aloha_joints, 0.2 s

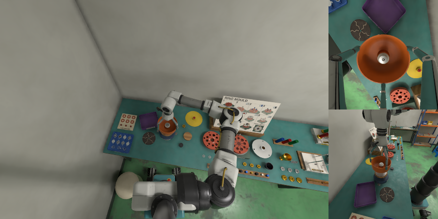R joints 80 30 -93 95 -100 83 -52, 479 -31 200, 0 0 -100, 47 -88 0, 152, tips 0 -83 200, 71 41 200, -71 42 200. Torso joints 488. Base. Camera 44 -7 1225, 48 0 -88, -1 -100 0
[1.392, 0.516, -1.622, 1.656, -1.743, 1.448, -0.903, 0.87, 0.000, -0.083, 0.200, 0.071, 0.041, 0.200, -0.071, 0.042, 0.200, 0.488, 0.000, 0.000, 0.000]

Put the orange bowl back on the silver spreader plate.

[1.377, 0.515, -1.629, 1.650, -1.759, 1.432, -0.905, 0.79, 0.000, -0.068, 0.202, 0.053, 0.031, 0.204, -0.052, 0.028, 0.203, 0.488, 0.000, 0.000, 0.000]
